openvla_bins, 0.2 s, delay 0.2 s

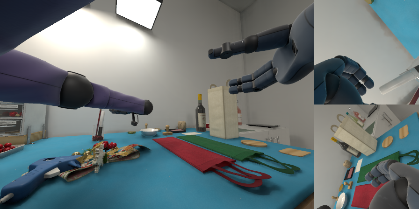R 135 -63 201, -64 13 76, 72 45 53, 83, tips 17 -11 104, 26 92 107, 7 92 107. L -241 34 577, -99 -4 -11, 12 -10 -99, 25, tips 16 -20 105, 26 -60 107, 7 -60 107. Camera 144, 0 -100 8

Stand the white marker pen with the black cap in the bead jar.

128 128 128 128 128 128 255 128 128 128 128 128 128 128 128 128 136 116 125 128 128 128 79 128 128 128 128 128 128 128 128 128
